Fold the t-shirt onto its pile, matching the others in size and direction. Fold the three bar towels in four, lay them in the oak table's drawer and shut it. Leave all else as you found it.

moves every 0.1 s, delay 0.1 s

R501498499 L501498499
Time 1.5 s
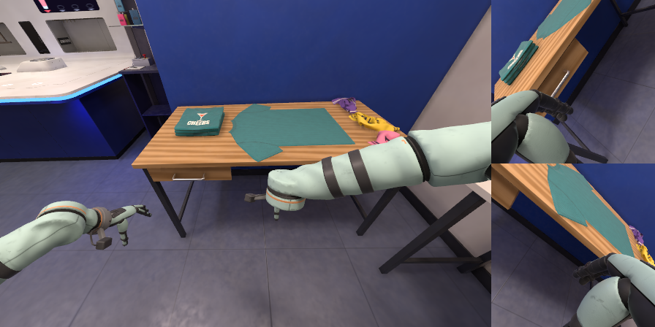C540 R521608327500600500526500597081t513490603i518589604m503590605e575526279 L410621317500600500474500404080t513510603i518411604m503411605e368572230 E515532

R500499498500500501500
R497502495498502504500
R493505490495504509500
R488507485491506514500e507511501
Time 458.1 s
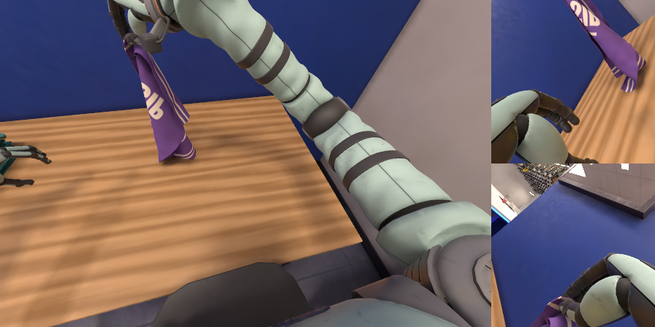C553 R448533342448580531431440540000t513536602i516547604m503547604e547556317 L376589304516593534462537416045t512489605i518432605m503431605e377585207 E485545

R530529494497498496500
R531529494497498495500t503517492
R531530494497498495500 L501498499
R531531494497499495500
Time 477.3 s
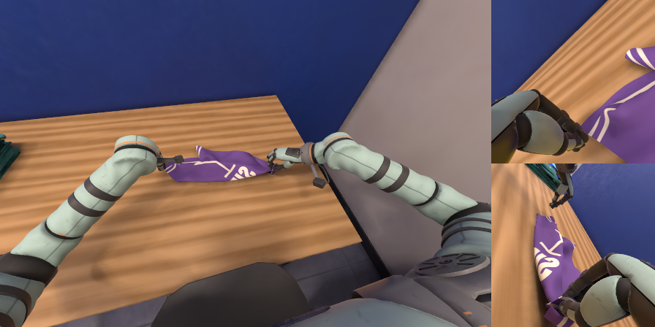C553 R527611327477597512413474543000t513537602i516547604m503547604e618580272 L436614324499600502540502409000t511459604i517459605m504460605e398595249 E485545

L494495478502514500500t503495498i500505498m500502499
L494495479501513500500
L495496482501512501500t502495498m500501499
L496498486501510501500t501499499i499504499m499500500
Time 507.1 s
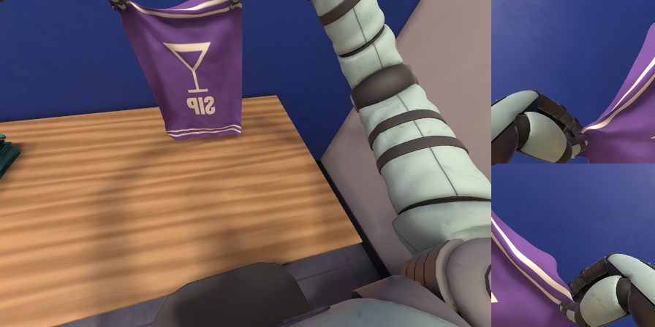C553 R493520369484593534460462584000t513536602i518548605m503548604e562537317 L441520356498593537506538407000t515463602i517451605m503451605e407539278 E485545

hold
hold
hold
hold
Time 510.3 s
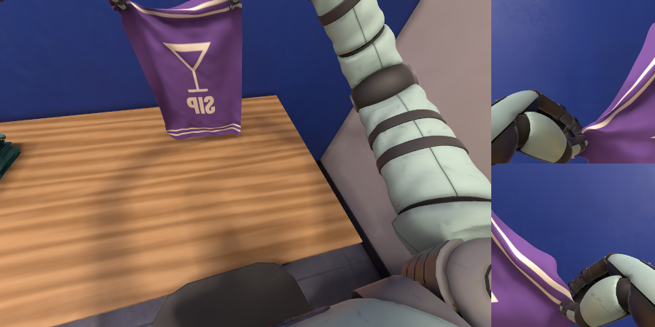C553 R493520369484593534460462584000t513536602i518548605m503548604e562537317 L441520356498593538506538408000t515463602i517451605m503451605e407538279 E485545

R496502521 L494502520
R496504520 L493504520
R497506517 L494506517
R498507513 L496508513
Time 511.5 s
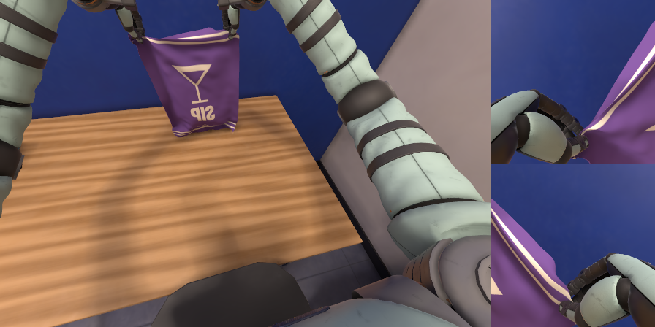C553 R492540377488596526459471586000t513536602i518548605m503548604e561547317 L438539364498596528506529404000t515463602i517451605m503451605e408548278 E485545

R505518477496500498500 L505518477495500500500
R507517474495500498500 L506517474495500500500
R507517472495500498500 L507517472495500499500
R507517471495500497500 L507517471495500499500
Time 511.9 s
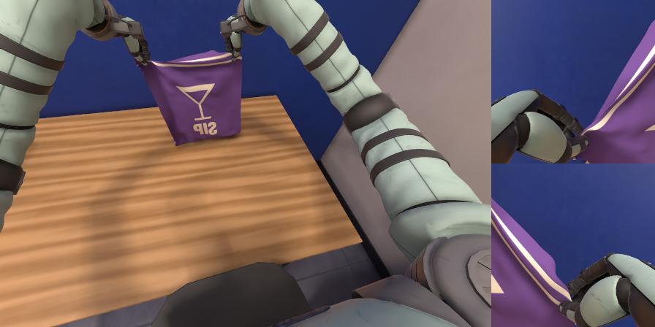C553 R494549367491597520458478588000t513536602i518548605m503548604e568552316 L441548354498598522506522403000t515463603i517451605m503451605e403555275 E485545

R506517471495499497500 L507517471494500500500
R506518473495499498500 L506518472494500500500
R506518474495500498500 L506518474495500499500
R506518475495500498500 L506518475495500499500e494511494
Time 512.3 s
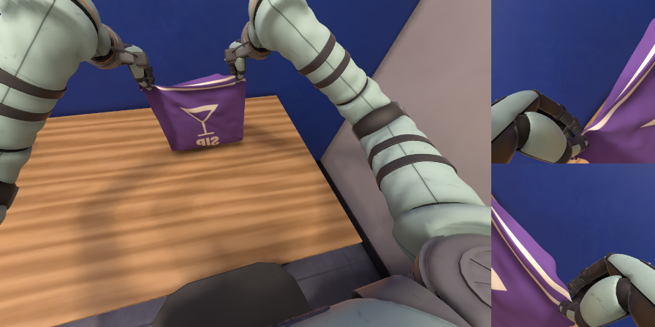C553 R497557355494599514457485589000t513536602i518548605m503548604e574555315 L444557342499599515506515401000t515463603i517451605m503451605e398559271 E485545

R506518476495500498500 L505518476494500500500e495510494
R506518477495500498500 L505518477495500500500
R505517477495500498500 L506517477495500500500
R505517477496500498500 L505517477495500500500
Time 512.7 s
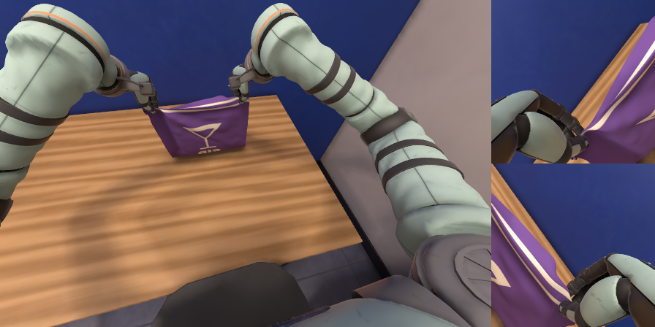C553 R499566345497600508457492590000t513536602i518548605m503548604e578557313 L446566332499600509507509401000t515463603i517451605m503451605e395563268 E485545

R505516478496500498500 L505516479495500499500
R505515480496500498500 L505515480495500499500
R505515481496500498500e504507497 L504515480496500500500
R504514481496500498500 L504514481496500500500
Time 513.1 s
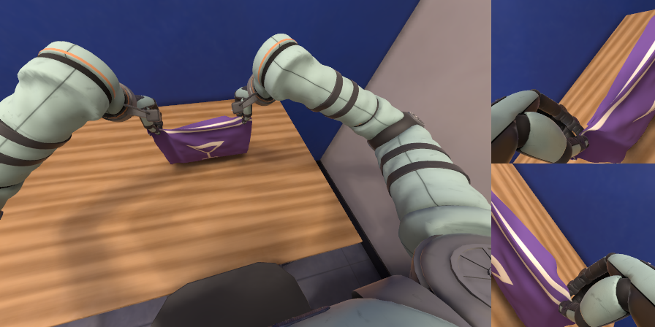C553 R502574336499600502457498590000t513536602i518548605m503548604e582559312 L449574323500600502507502400000t515463603i517451605m503451605e392564265 E485545

R504513481496500498500 L504513482496500500500
R504513482497500498500 L504513483497500500500e498507496
R504512484497500499500 L504512484497500499500m500506497e499508496
R504510486497500499500 L504510485497500499500e499506496
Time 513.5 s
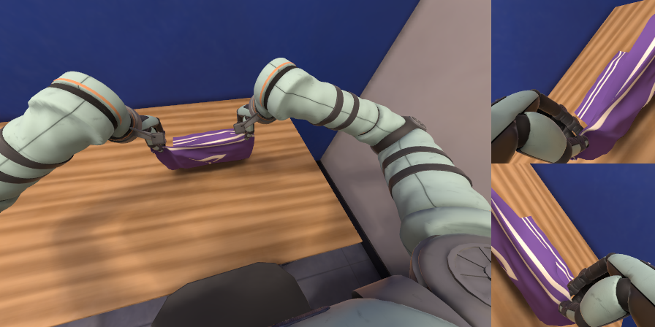C553 R503580328502600497457503590000t513536602i518548605m503548604e584560311 L450580315500600497507497400000t515463603i517451605m503451605e390566263 E485545

R503509487498500499500 L503509486497500500500
R502507488498500499500 L503507488
R501504492 L502503493498500500500
R501500497
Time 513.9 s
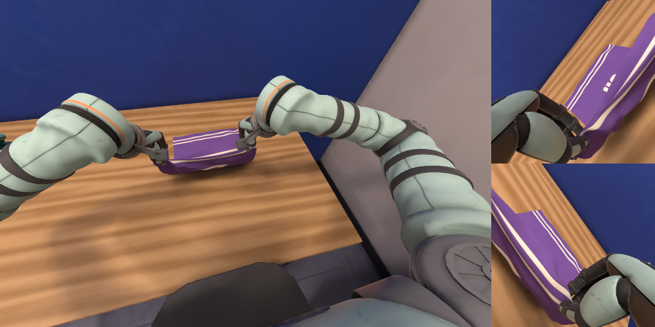C553 R505585323503600494457506590000t513536602i518548605m503548604e585561310 L452584310500600494507494400000t515463603i517451605m503452605e390567261 E485545

L500499499
hold
hold
hold
R498499505 L499498505
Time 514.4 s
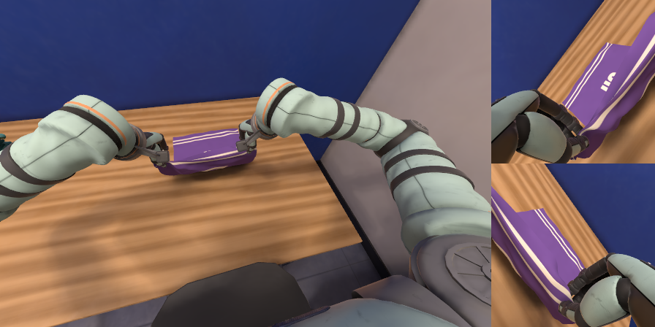C553 R505585323503600494457507590000t513536602i518548605m503548604e585561310 L452585310500600493507493400000t515463603i517451605m503452605e390567261 E485545

R497499512 L497499512
R496499517499500500500 L495500517
R496500519e492509501 L495499519500500500500
R495500520e491510501 L496500520e510509505
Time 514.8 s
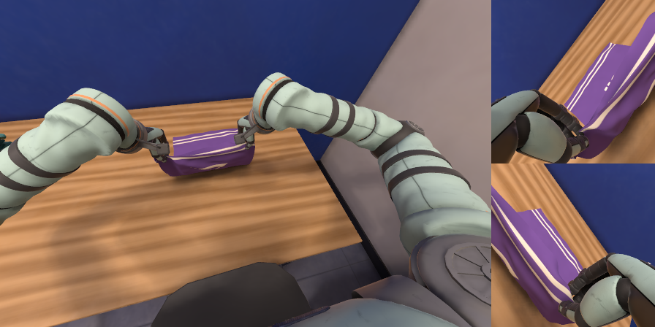C553 R503585329503600493457508590000t513536602i518548605m503548604e583563311 L450585316501600492507492401000t515463603i517451605m503452605e392569263 E485545

R495500521500500500500e490508501 L495500521500500500500e511510505
R495500522 L494500521
R495502523500500500500 L494502522500500500500
R494504524 L494504524
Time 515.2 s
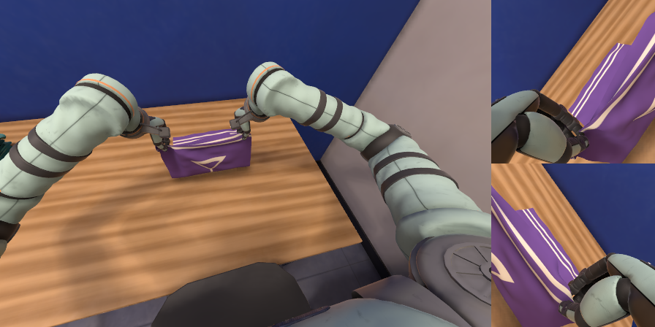C553 R501586339504600492457509590000t513536602i518548605m503548604e578566311 L448586326501600491506491401000t515463603i517451605m503452605e396572265 E485545

R494506525501501500500 L494506525500499500500
R494509525501501500500 L493509525
R494511526500501500500 L493512525500499500500
R494513525500502500500 L494514525500498500500
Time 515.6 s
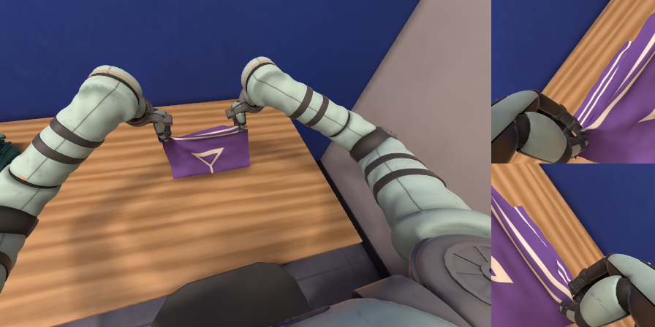C553 R498590351504599491458510590000t513536602i518548605m503548604e573569312 L445590337501599490507490401000t515463603i517451605m503452605e401573268 E485545

R494515525 L494515524
R494516524501501500500 L494516523501499500500
R495516523501501499500 L494516523501499501500
R495516522501502500500 L494516522501498501500
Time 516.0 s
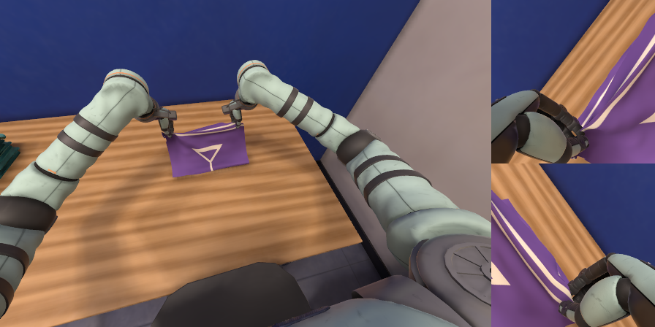C553 R495597362504599490460511591000t513536602i518548605m503548604e566571312 L442597348501599489509489401000t515463603i517451605m503452605e406575271 E485545

R495516521500502500500 L494516521500498500500
R495516520 L494516519
R495516519501501500500 L495517518501499500500
R496516516501501500500 L496517516
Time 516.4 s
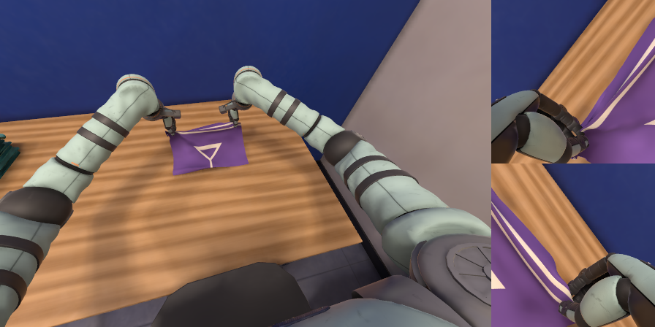C553 R493606372505599488462513591000t513536602i518548605m503548604e559572312 L440605358502599488511488401000t515463603i517451605m503452605e412574274 E485545

R497516514501501500500 L496516514500499500500
R497515512501501500500 L497515512
R498514510 L497513510501499501500
R498512508 L497513507
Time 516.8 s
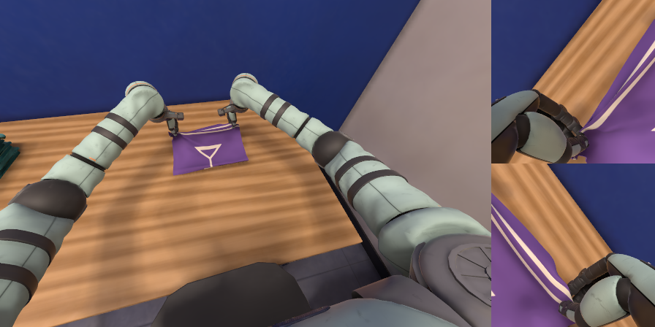C553 R491613378505599488463513592000t513536602i518548605m503548604e553573312 L438613364502599487512487402000t515463603i517451605m503452605e417573277 E485545

R499510506 L498511505
R500506502 L499505502
hold
hold
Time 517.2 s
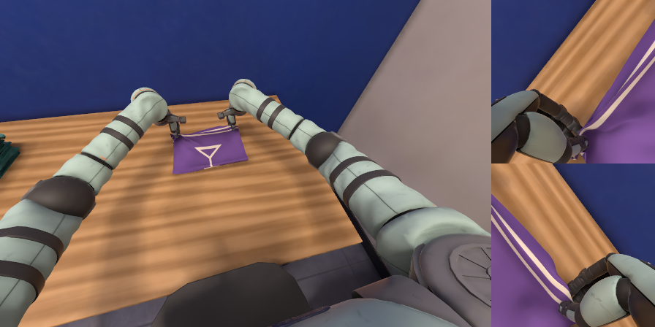C553 R491618381505599489463512592000t513536602i518548605m503548604e551573312 L437617367501599488513488402000t515463603i517451605m503452605e419573277 E485545

L500498498
L500499498
R501501497 L501501496
R501503494 L502503493
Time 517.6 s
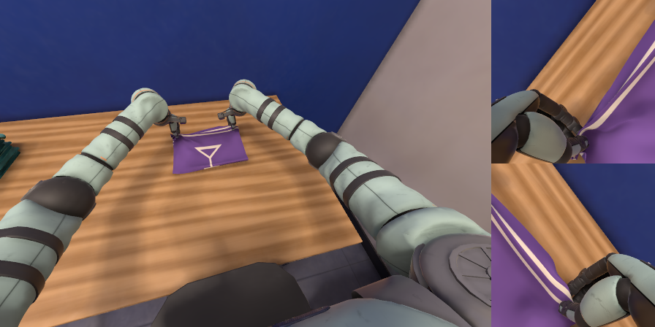C553 R491618380505599489463512592000t513536602i518548605m503548604e551574312 L438618367501599488513488402000t515463603i517451605m503452605e419574277 E485545

R502503493 L502504492
R501503494 L502503492
Rt501510496i499491497m500497499 L501501496t499491496i500509497m501504499
R500499499t500499500i500498499m500501500 L500500500t498501500i500503499m501500500
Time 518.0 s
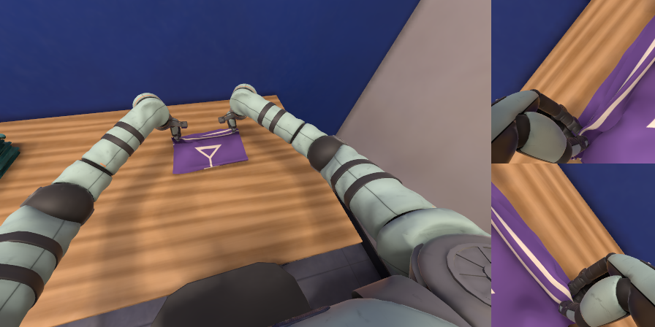C553 R491620379505599489463512592000t513536602i517548605m503548604e553575311 L438620364501599488513488402000t515463603i517451605m503451605e418576276 E485545

R499499501t500489502i500506500m500506501 L500499501t498512502i500495501m500494501
R499499502t500491502i501504500m500504501 L500498501t497510502i500497500m500497500
R499498502t500485502i500510501m500509501 L499498502t498515501i500491500m500492500
R499498501t500494501i500504501m500503501 L499498502t499505501i500498500m500498500
